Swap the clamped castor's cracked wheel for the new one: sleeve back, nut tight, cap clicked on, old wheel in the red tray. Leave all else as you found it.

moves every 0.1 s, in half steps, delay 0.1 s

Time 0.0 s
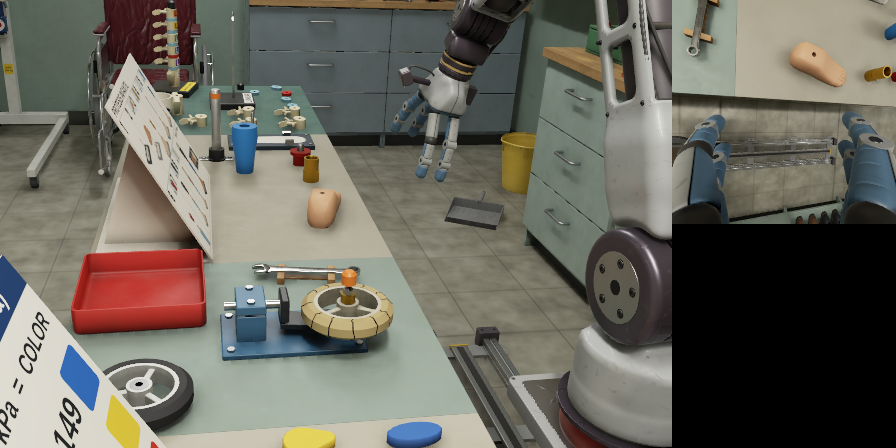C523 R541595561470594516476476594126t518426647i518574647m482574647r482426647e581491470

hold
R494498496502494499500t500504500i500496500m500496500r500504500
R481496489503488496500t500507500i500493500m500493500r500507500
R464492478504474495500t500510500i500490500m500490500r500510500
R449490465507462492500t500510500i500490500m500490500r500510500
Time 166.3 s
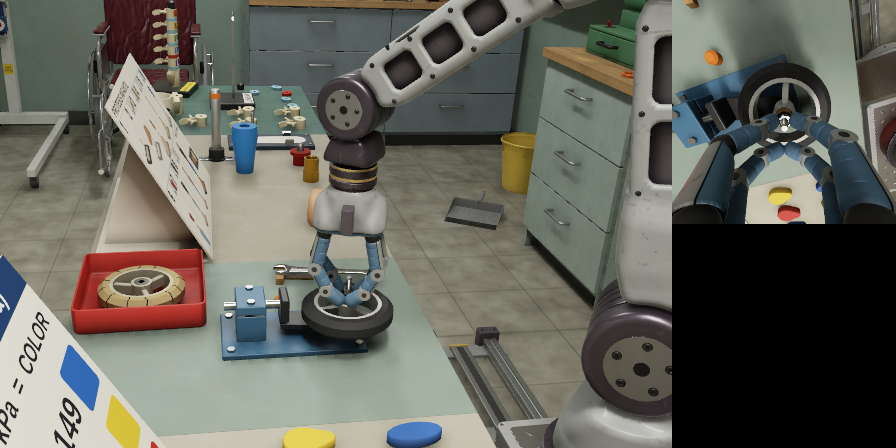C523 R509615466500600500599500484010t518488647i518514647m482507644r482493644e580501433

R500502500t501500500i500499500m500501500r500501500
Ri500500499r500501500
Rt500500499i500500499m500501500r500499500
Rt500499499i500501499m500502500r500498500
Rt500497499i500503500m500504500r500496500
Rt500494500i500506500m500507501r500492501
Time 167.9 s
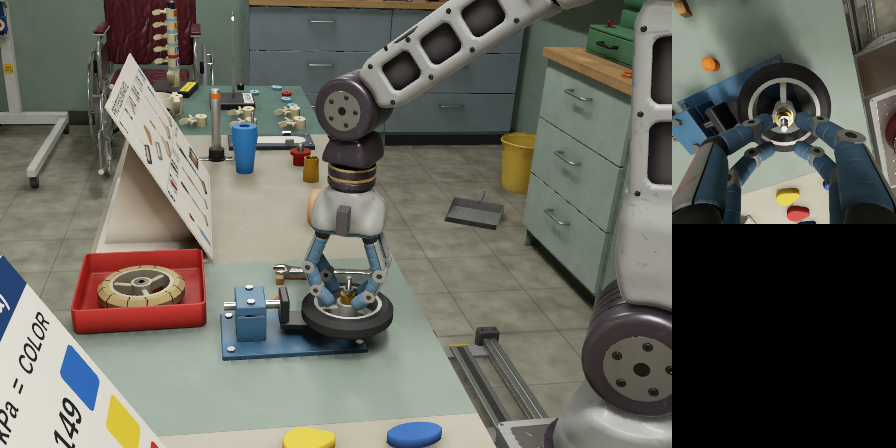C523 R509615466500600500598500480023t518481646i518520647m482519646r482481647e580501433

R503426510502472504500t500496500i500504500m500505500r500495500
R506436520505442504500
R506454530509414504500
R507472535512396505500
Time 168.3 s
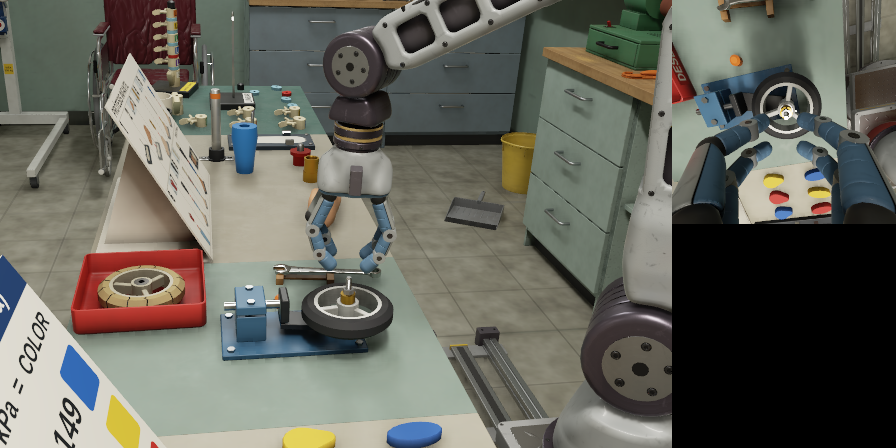C523 R509603468498600501600502499029t518477646i518523647m482523646r482477647e587500430

R507488539513386504500
R509494540515384503500
R509498540518386500500
R508498538520386499500
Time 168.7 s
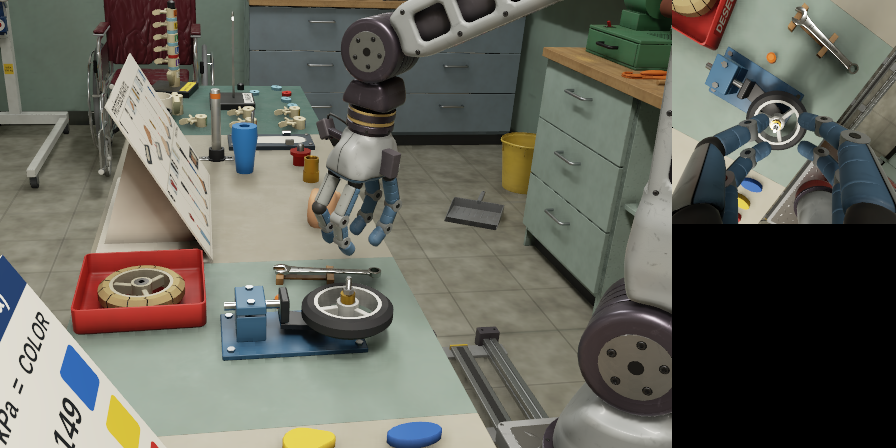C523 R511599476492599506573502568031t518477646i518524647m482524646r482476647e591500428

R507498539521386498500
R507498541521386496500
R507498541521386492500
R507498541520386490500
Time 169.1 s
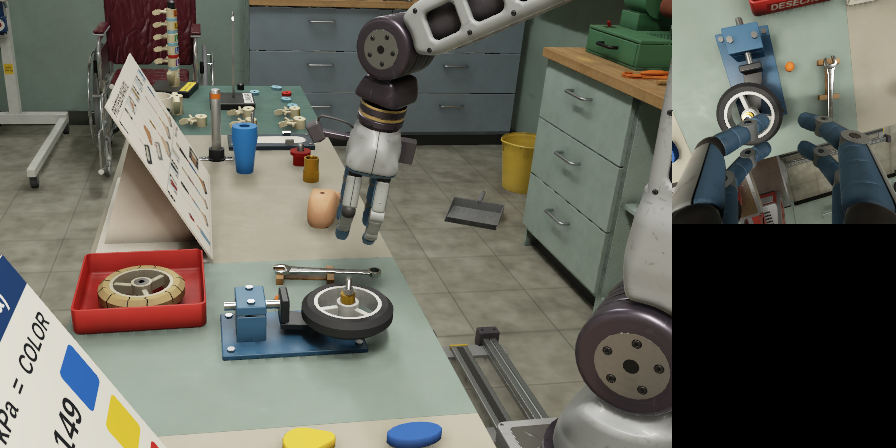C523 R512599485486598511493487599031t518477646i518524647m482524646r482476647e592500427

R507500539519386488500
R507500539518386486500
R507500541519386484500
R507500541516386483500
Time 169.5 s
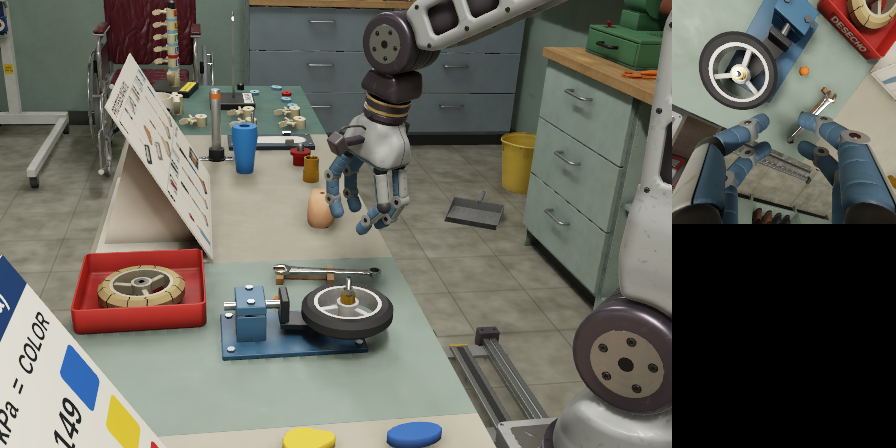C523 R513598493485598512424481562031t518477646i518524647m482524646r482476647e590500429

R507502541513386482500
R506502542512386483500
R506504542509386482500
R505504540506386481500
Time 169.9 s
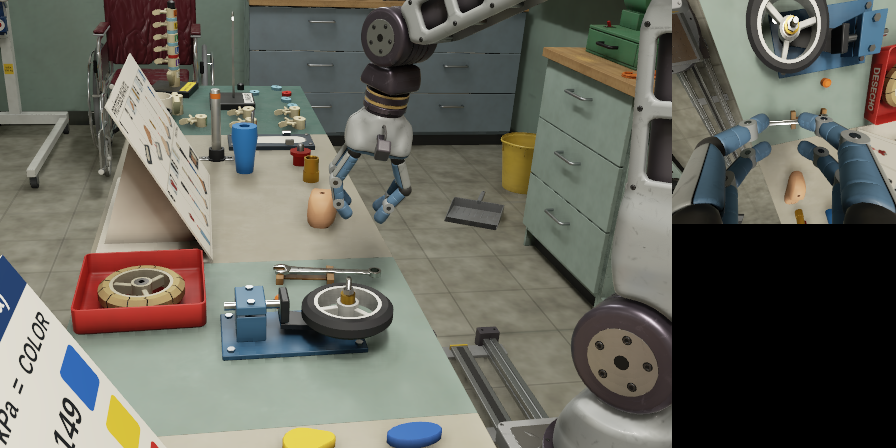C523 R515599501488599510402489486031t518477646i518524647m482524646r482476647e585500434

R505508540504384482500
R507512539503384483500
R507520541500386487500
R507530539498388487500
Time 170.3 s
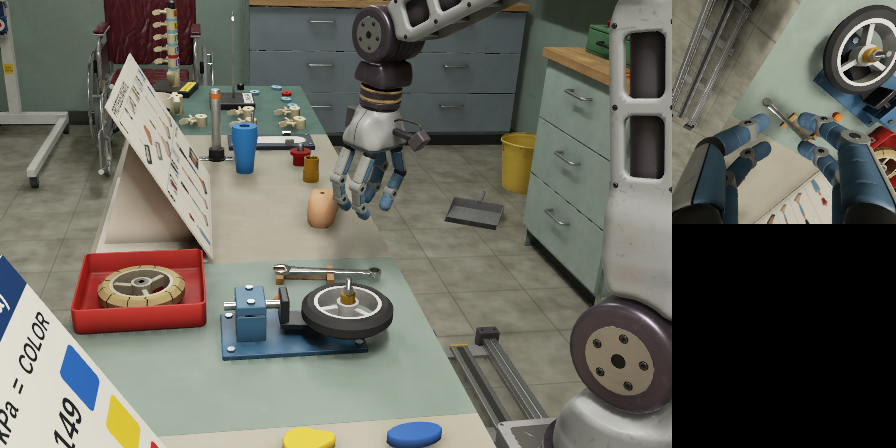C523 R516601510495600504441500419031t518477646i518524647m482524646r482476647e579502441

R505546536497404490500
R503560528498426492500
R501570515498456496500
R501574506
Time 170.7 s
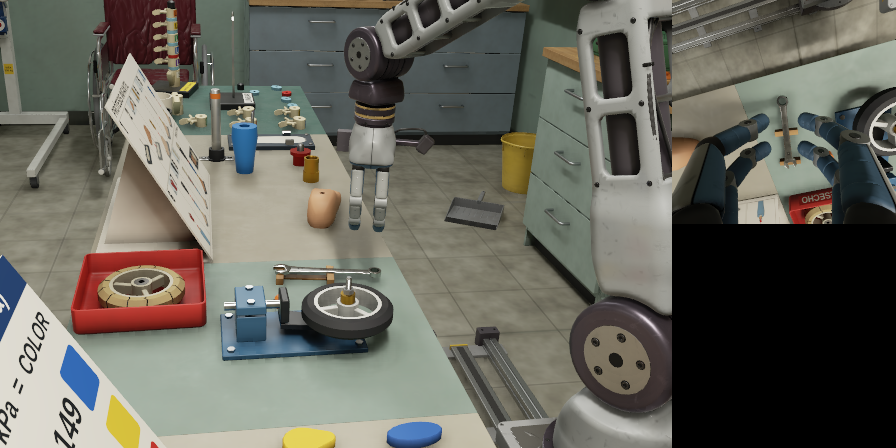C523 R517609516499600500494500400031t518477646i518524647m482524646r482476647e572504450

R501570502500496500500
R500560500
R499536498
R500514500
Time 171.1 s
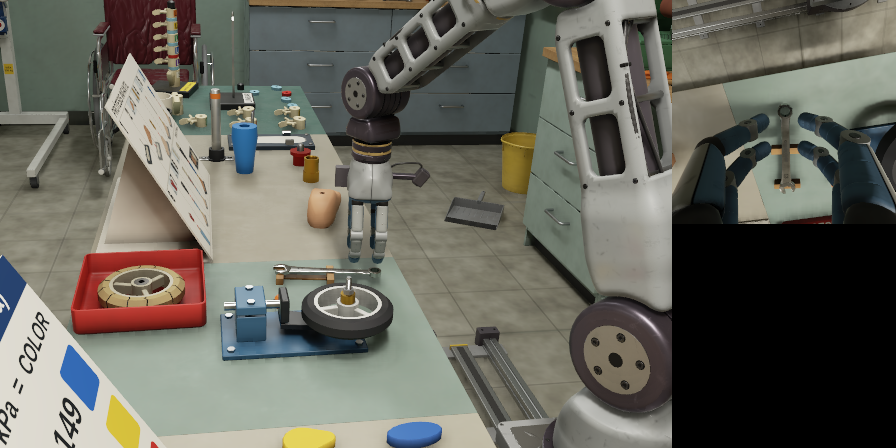C523 R518624516500600500503500400031t518477646i518524647m482524646r482476647e567507456

hold
hold
hold
R499514498
R499530498
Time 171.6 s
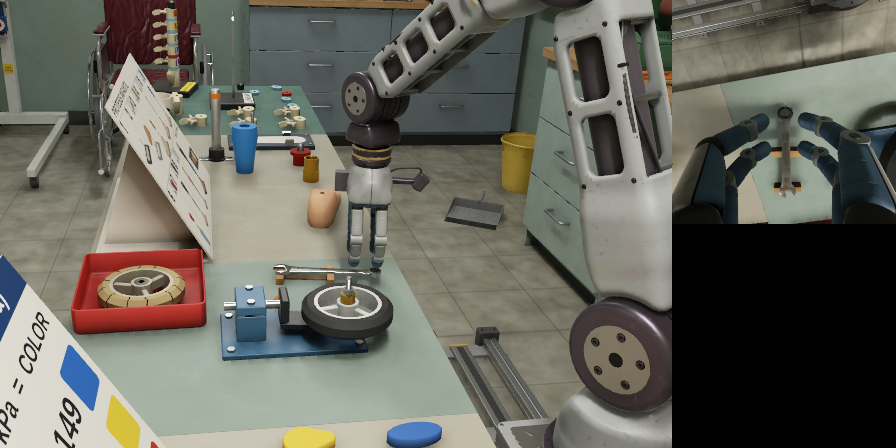C523 R518625516500600500502500400031t518477646i518524647m482524646r482476647e567507457

R499536498500502500500
R499528498
R499518498
R500510500
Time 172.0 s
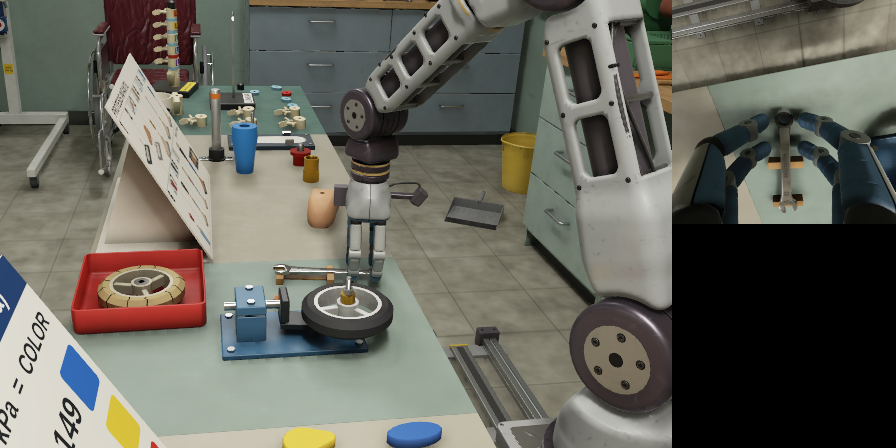C523 R517631516500600500502500400031t518477646i518524647m482524646r482476647e564508459

R500504500
R500502500
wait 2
Rt500503500i500496500m500497500r500504500
Rt500504500i500495500m500496500r500505500
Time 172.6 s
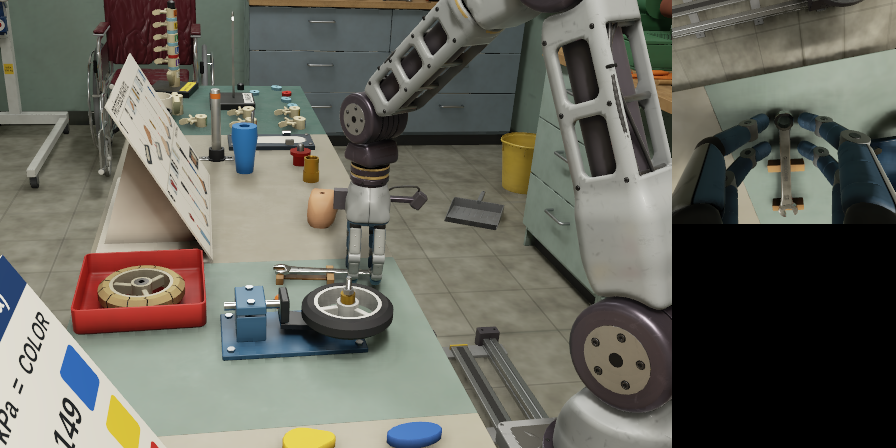C523 R517632516500600500502500400031t518477646i518524647m482524646r482476647e564509460

Rt500504500i500495500m500496500r500505500
Rt500504500i500495500m500496500r500505500
Rt500504500i500495500m500496500r500505500
Rt500504500i500495500m500496500r500505500
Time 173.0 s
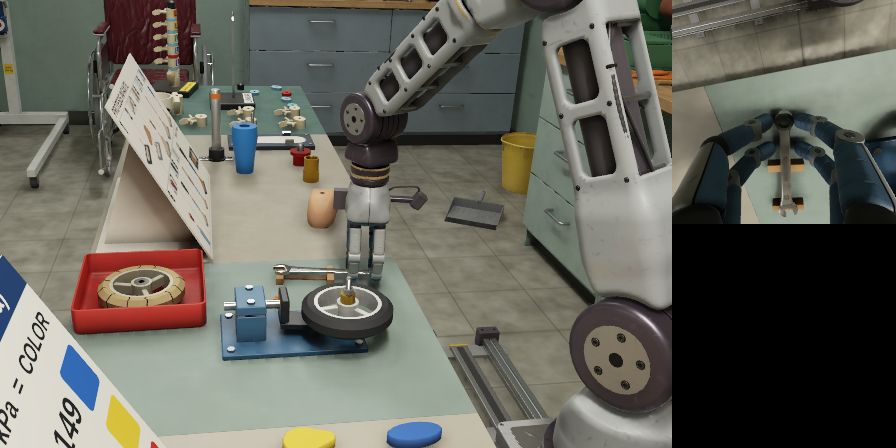C523 R517632516500600500502500400020t518482646i518518647m482519646r482482647e564509460

Rt500504500i500495500m500496500r500505500
Rt500499500i500499500m500496500r500505500
Rt500499500m500496500r500505500
Rm500496500r500501500
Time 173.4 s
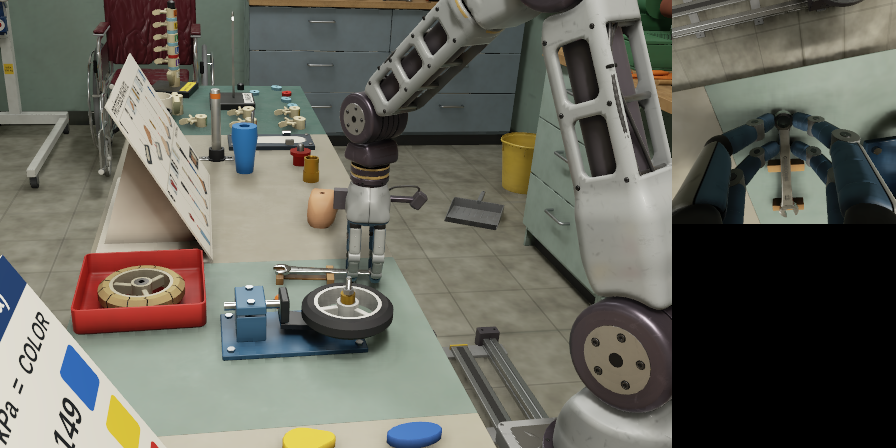C523 R517632516500600500502500400017t518483647i518516648m482515646r482487647e564509460

Rt500501500i500497499m500499500r500502499
Rt500505498i500492497m500495498r500507497
Rt500508497i500487495m500490496r500512495
Rt500510496i500485494m500487494r500515494
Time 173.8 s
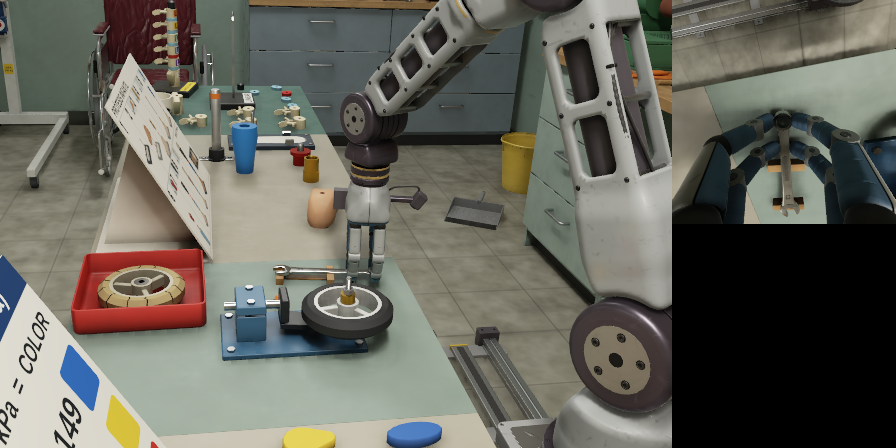C523 R517632516500600500502500400015t518483646i518515647m482513646r482488647e564509460

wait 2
R500498500t500513495i500480491m500482492r500520491
R500494500t500516493i500476488m500478489r500524488
R500488500i500475488m500477489
R500486500t500516493
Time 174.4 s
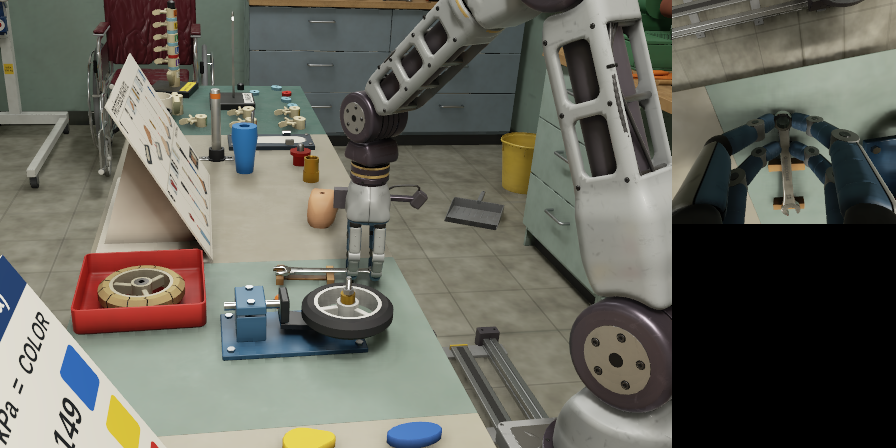C523 R517631516500600500502500400013t518485646i518514646m482512646r482489646e564509460

R500484500
R500484500
R500488500
hold
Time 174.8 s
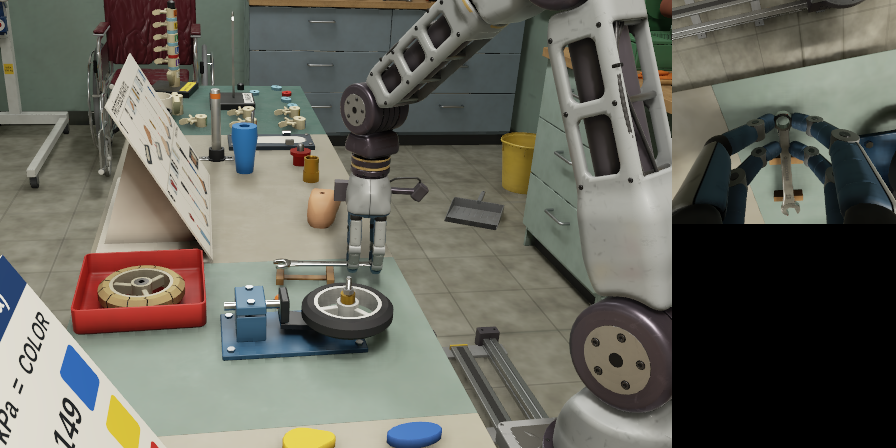C523 R517628516500600500502500400013t518485646i518514646m482512646r482489646e565508458

hold
hold
R500474500
R500448500
R500422500
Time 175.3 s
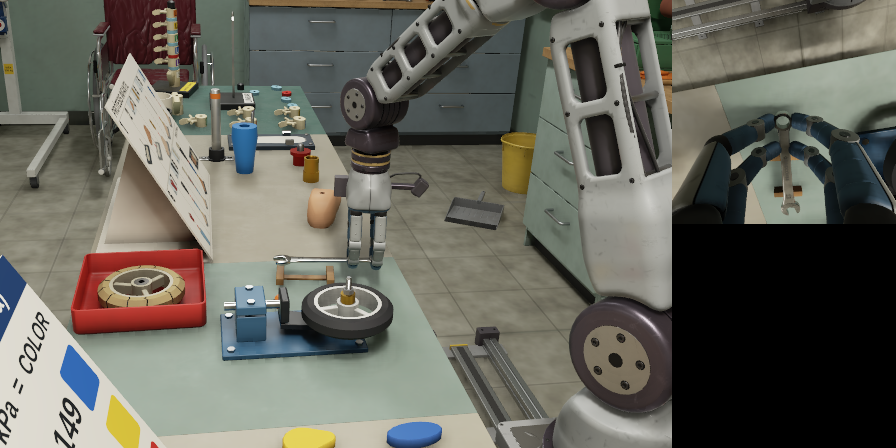C523 R517625516500600500502500400013t518485646i518514646m482512646r482489646e566508458

R499418494500504500500
R498424470500518500500
R494444440500532500500
R490468415500548500500
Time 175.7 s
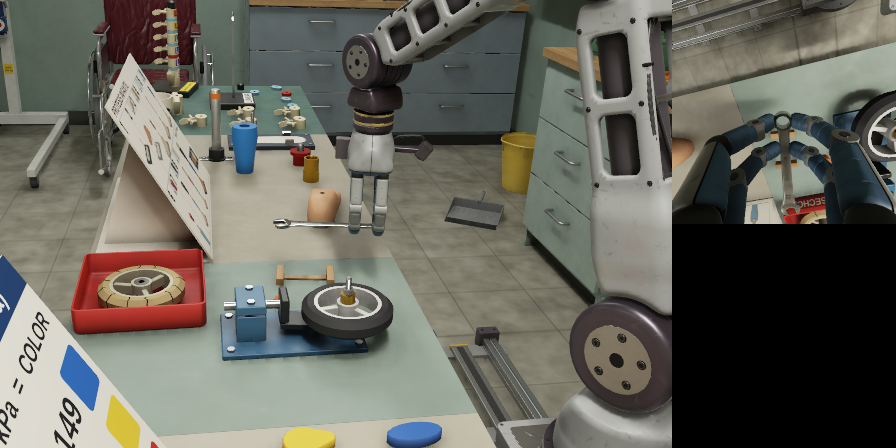C523 R517610512500600500494500400013t518485646i518514646m482512646r482489646e572504450

R490488402498558501500
R489498395498562501500
R490500393498562501500
R489500391498562501500
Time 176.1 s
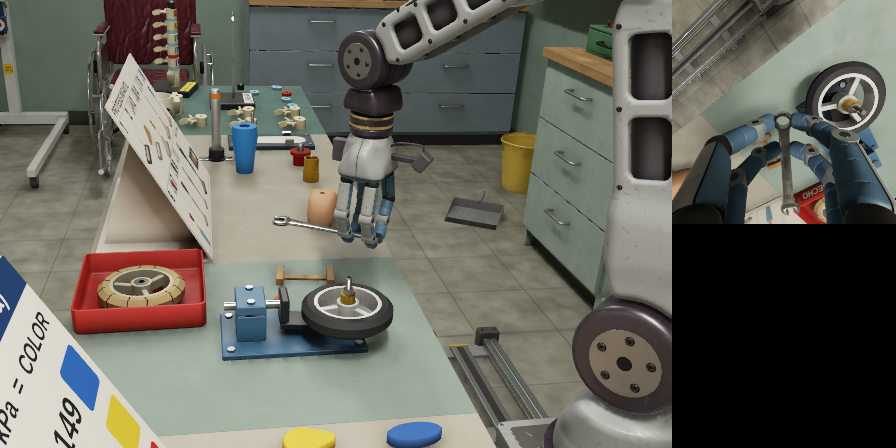C523 R515607492500600501455501410013t518485646i518514646m482512646r482489646e578501439

R490500393498562501500
R488500394498562501500
R488500394497564499500
R488500394497564499500
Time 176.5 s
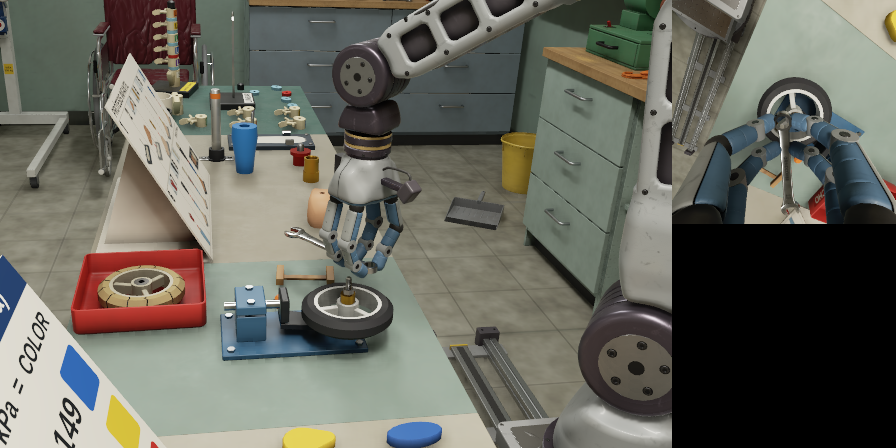C523 R513607470500600501422500437013t518485646i518514646m482512646r482489646e586500431

R488500394498562501500
R488500394498562501500
R488500394498562501500
R489500400498560501500
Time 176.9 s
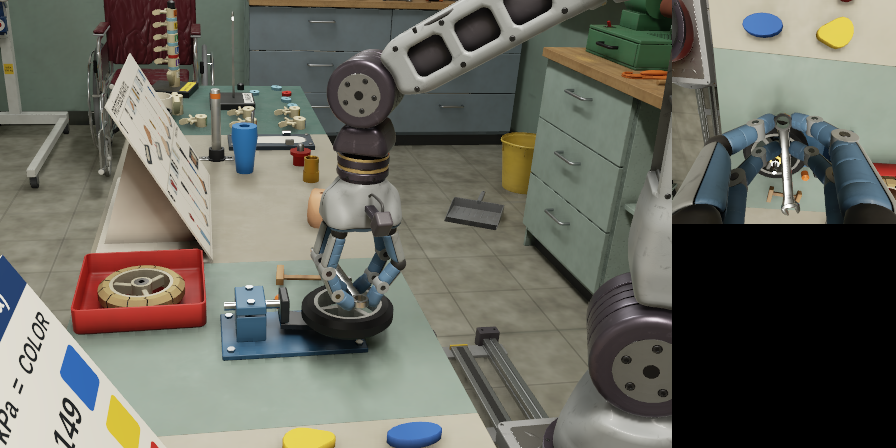C523 R511607449500600501403500477013t518485646i518514646m482512646r482489646e591500428

R490500411498552501500
R493512434498540501500
R494526458500528500500
R497538481
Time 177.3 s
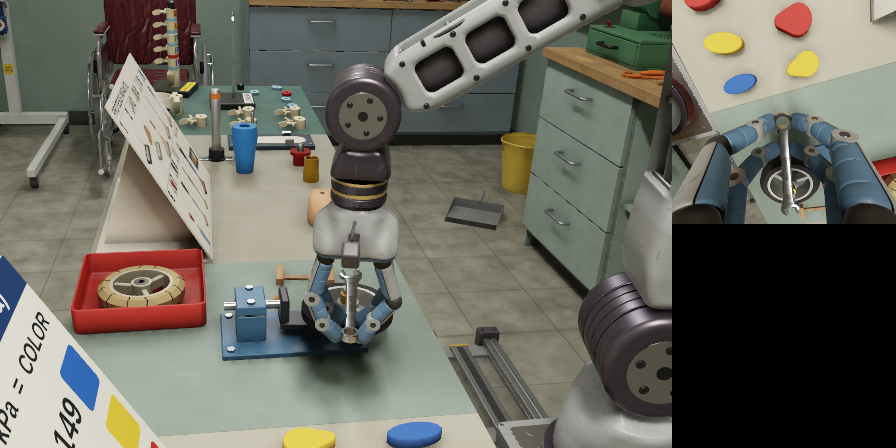C523 R509609433500600501400500510013t518485646i518514646m482512646r482489646e592500428

R495538496
R499526503498500501500
hold
R500500500
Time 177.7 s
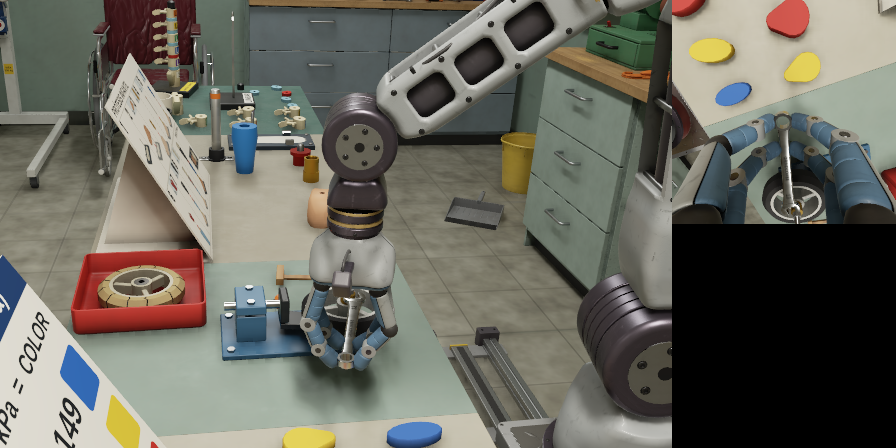C523 R509615432500600500401500513013t518485646i518514646m482512646r482489646e588500428

hold
hold
R497498508
R495498516
R494498519
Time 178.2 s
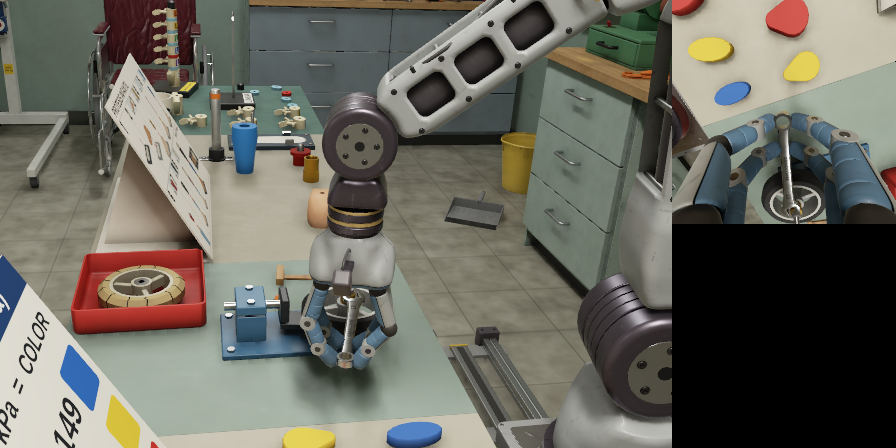C523 R509615433499600500401499513013t518485646i518514646m482512646r482489646e588500428

R497500515
R497500513
R499500512
R499500507502502499500
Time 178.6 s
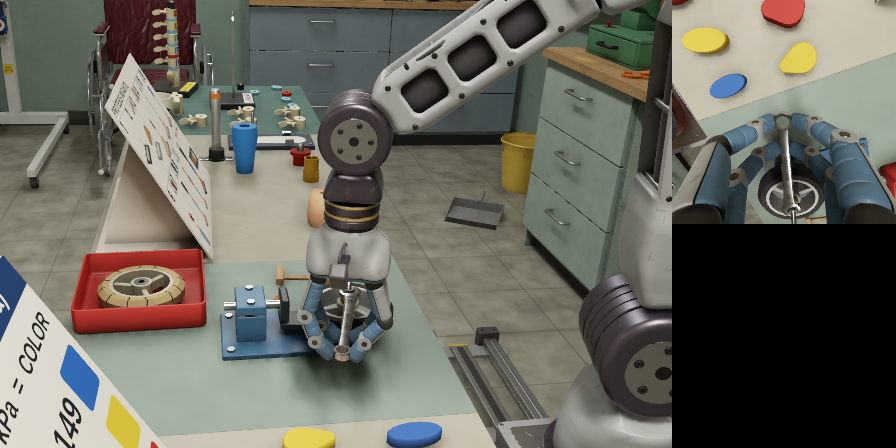C523 R508615436499600500401499513013t518485646i518514646m482512646r482489646e587500428

hold
hold
hold
R498500505t500518492i500474487m500475487r500526486
R493502508i500473487
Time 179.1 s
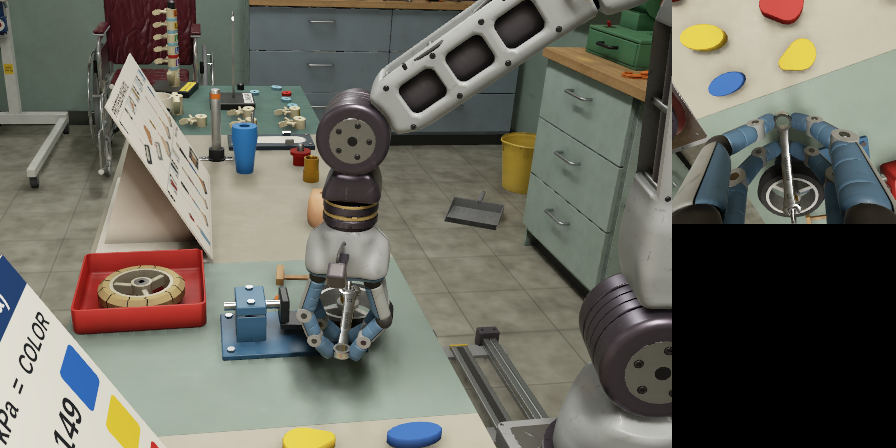C523 R508615436500600501401500514013t518485646i518513646m482512646r482489646e586500428

R484502508500510500500r500527485
R476502506500518500500i500473486
R471500506500522500500
R471500506500524500500
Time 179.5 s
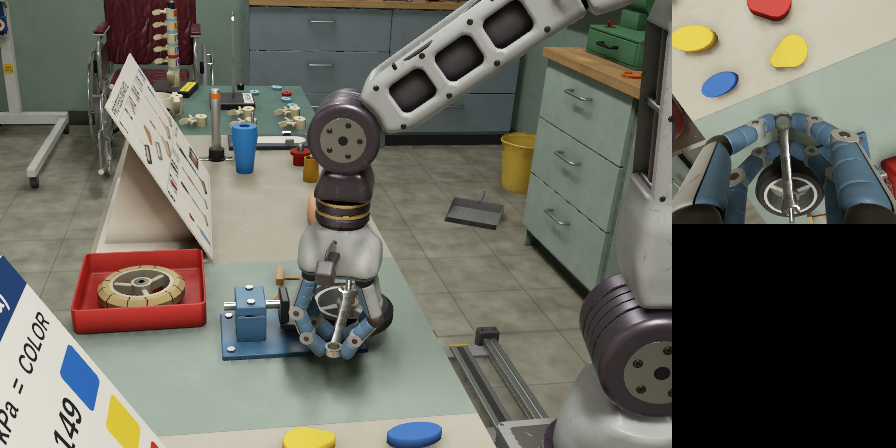C523 R506615437500600500402500518013t518485646i518514646m482512646r482489646e583500429

R470498506500524500500
R471498508500522500500
R473500509500520500500
R475500508501520502500
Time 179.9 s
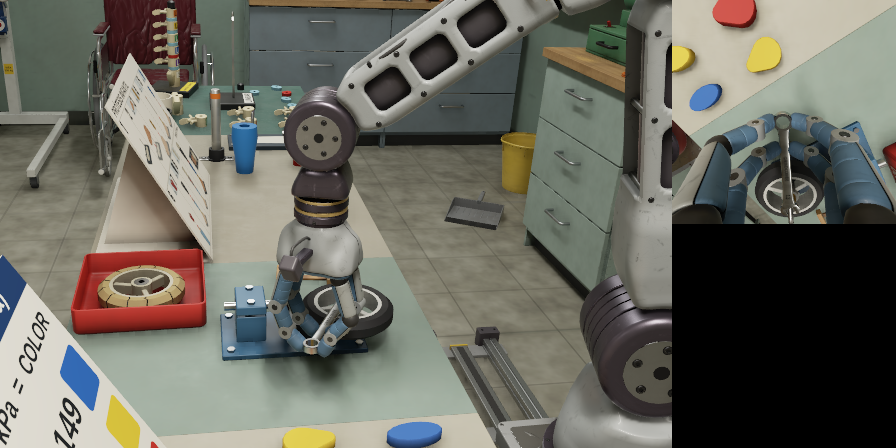C523 R499615439501600500407501536013t518485646i518513646m482512646r482489646e577501429

R478500509501518502500
R478498509501518502500
R477498512500518500500
R477500512500518500500
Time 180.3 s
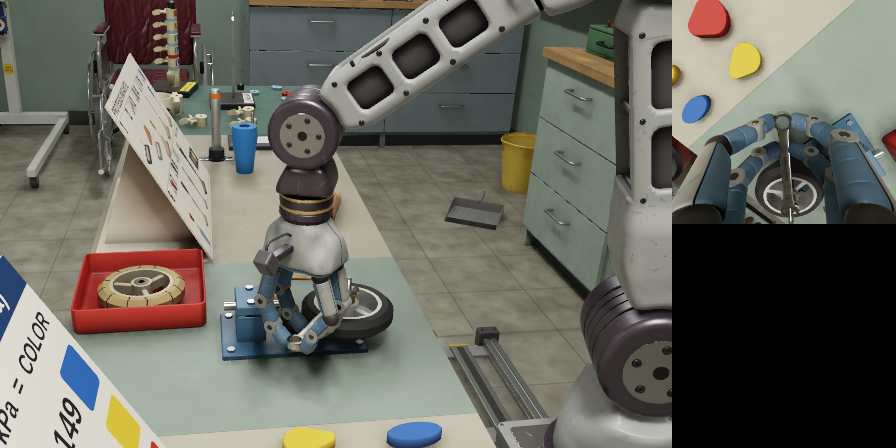C523 R495615440500600500412500548013t518485646i518513646m482512646r482489646e574501430

R477500512501516502500
R479498511501516502500
R484498508
hold
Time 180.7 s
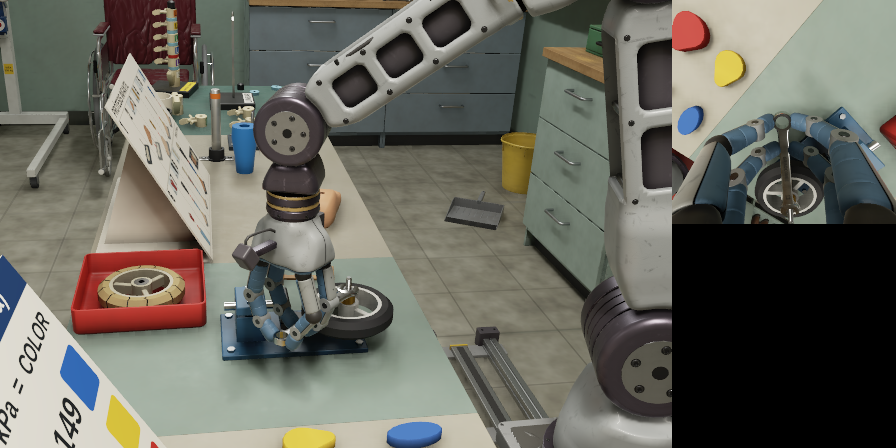C523 R492615442501600500419500558013t518484646i518513646m482511646r482489646e570502431

hold
R493498504501502502500
R491498505501504502500
hold
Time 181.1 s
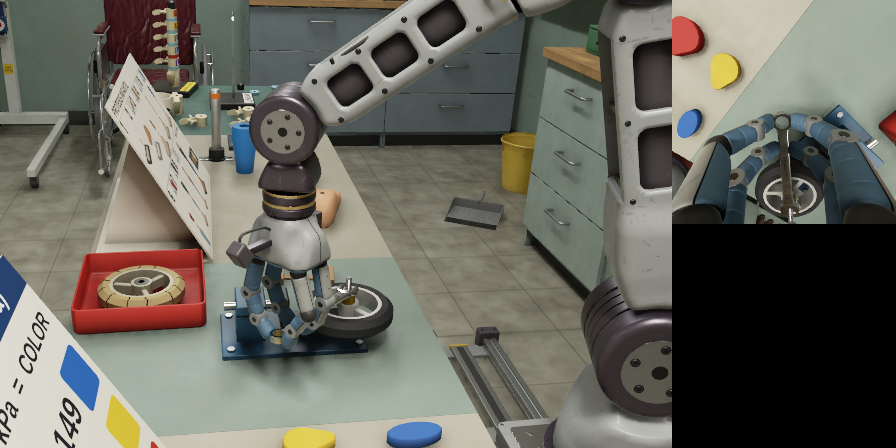C523 R491615443501600500420500560013t518484646i518513646m482511646r482489646e569502431

R493500504
hold
Rt500519491i500474487
hold
R495498503501500502500
R493498504501504502500
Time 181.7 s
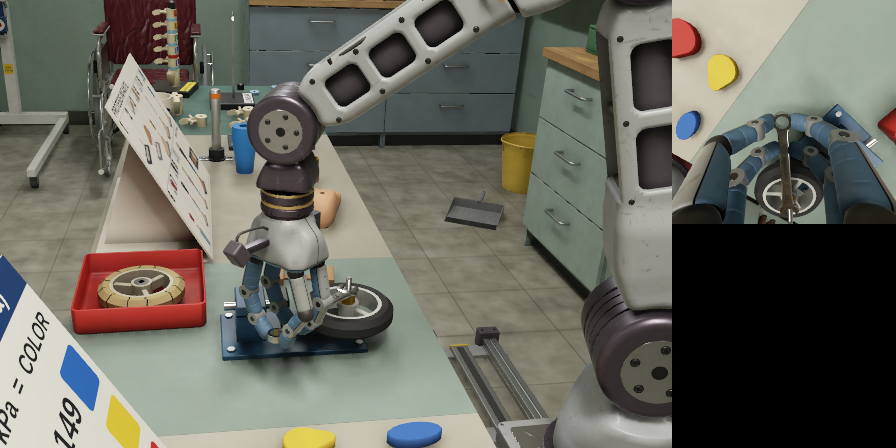C523 R490615443501600500421500561013t518484646i518513646m482511646r482488646e569502431

R491498505
hold
Rm499477488
hold
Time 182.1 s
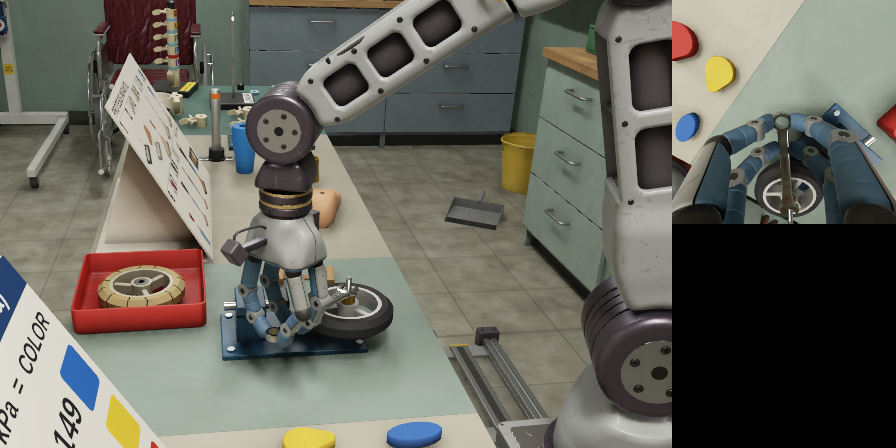C523 R490615444500600500422500563013t518484646i518513646m482511646r482488646e569502431

hold
R493498504500502500500
R491498505500504500500
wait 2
R491498505501502502500t501520491i499476488m499477489
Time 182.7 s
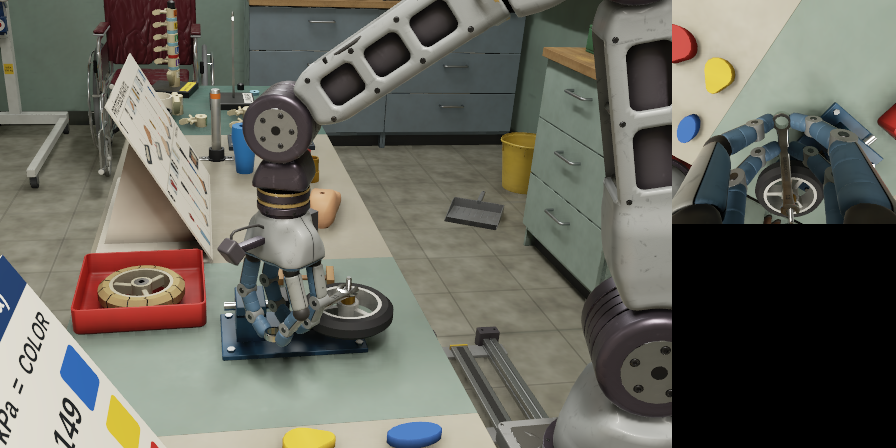C523 R490615444501600500424501565013t518484646i518512646m482511646r482488646e568503431

R489498505501504502500
hold
R491498505
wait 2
R497498499501496502500
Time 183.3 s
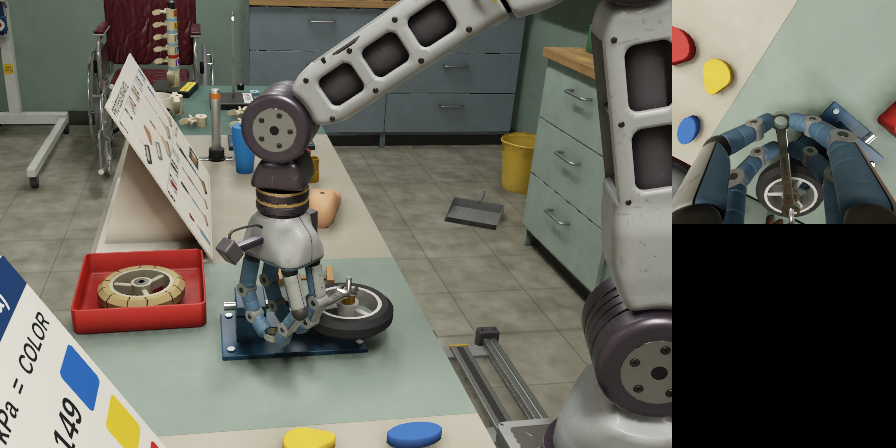C523 R489615444501600500425501566013t519483647i518511646m482511646r482488647e567503431

R504498495501492502500t500521490i499477489m499479489r499529484
R509498491501488502500
R511498490501488502500
R508500494i499475487m499477488r499529484
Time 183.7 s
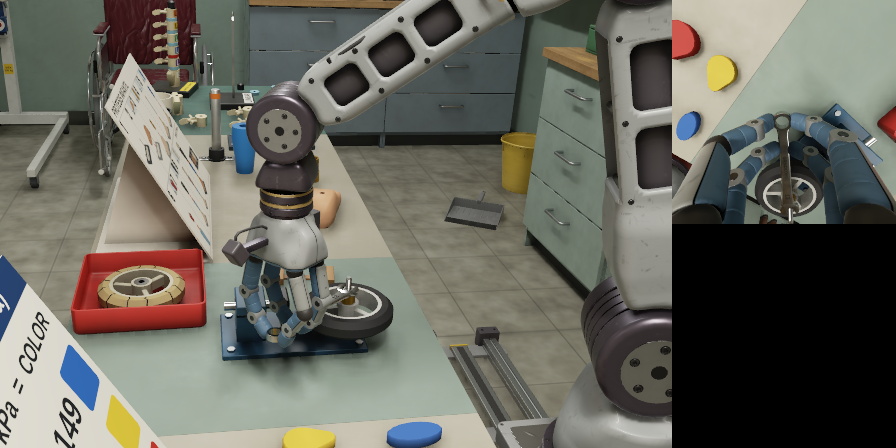C523 R491615443500600500421500561013t518484646i518513647m482511646r482489646e569502431

hold
R502500499
hold
hold
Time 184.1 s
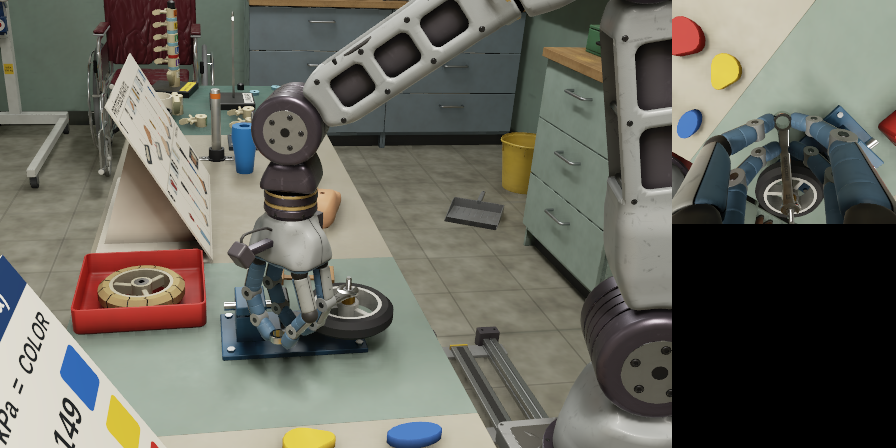C523 R491615443500600500420500560013t518485646i518513647m482512646r482489646e570502431

R497500495t500518492i499476488m499478489r499526486
R495500487t500516493i499477489m499480490r499524487
R494500480i499478489m499481491r499523488
R494496479t500515494i499479490r499522489
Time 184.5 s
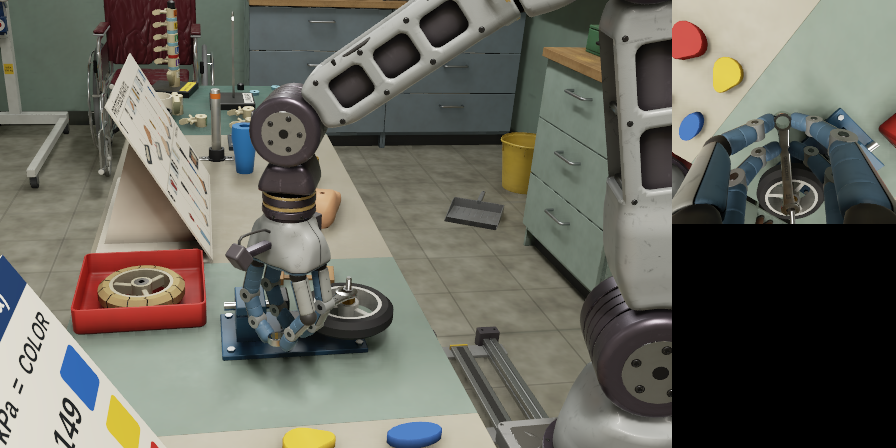C523 R491615441500600500420500560013t518485646i518513647m482512646r482489646e570502430

R494478480i499480490m499482492r499522489
R496460488500496500500t500514494i499480490m499482492r499521489
R506458520500476500500i499480491m499482492r499521490
R515468551500456500500i499480491m499482492r499521490
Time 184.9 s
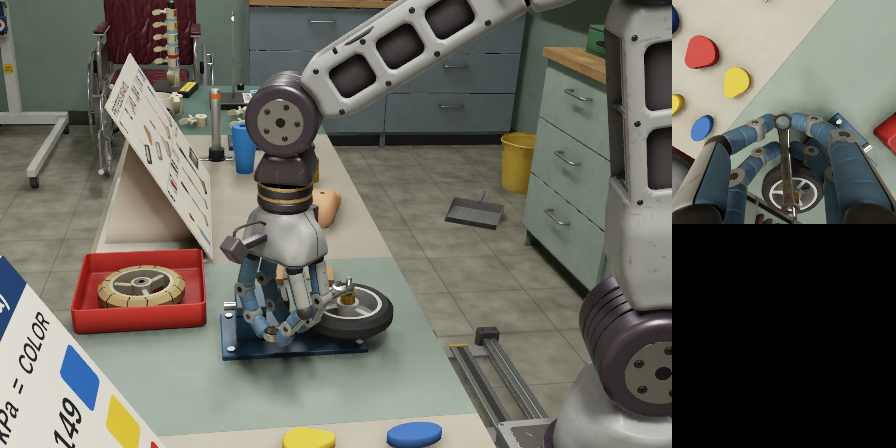C523 R490610438500600500418500558013t518485646i518514646m482512646r482489646e571502429

R523482576500438500500i499480491m499482492r499521490
R525494588500428500500
R528500594500424500500
R528500595502424499500
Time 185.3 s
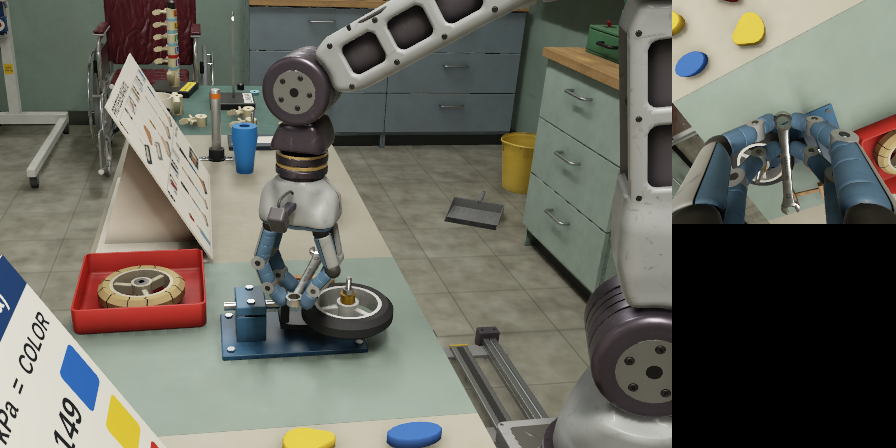C523 R494607453500600500402500517013t518485646i518514647m482512646r482489646e575501431

R528498595502422499500
R528500595502422499500
R528500594502422499500
R528500594502422499500
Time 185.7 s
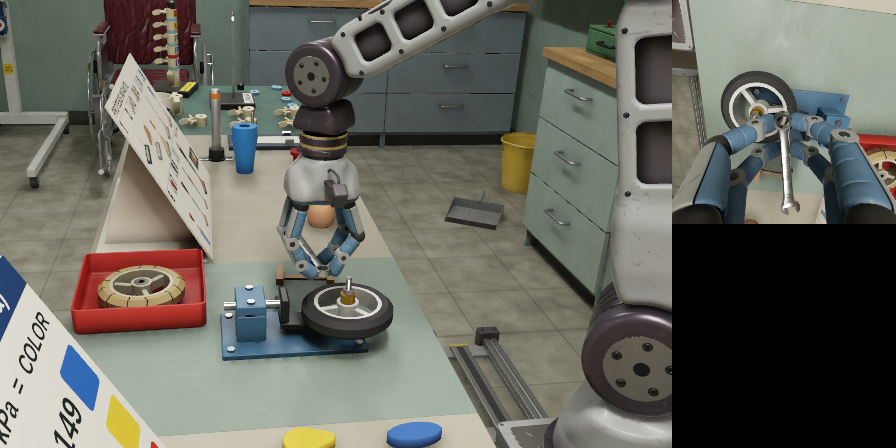C523 R500607473500600499407500464013t518485646i518514647m482512646r482489646e575501435

R528498594503422501500
R528500594503424501500
R528500594503424501500
R526500595502422499500
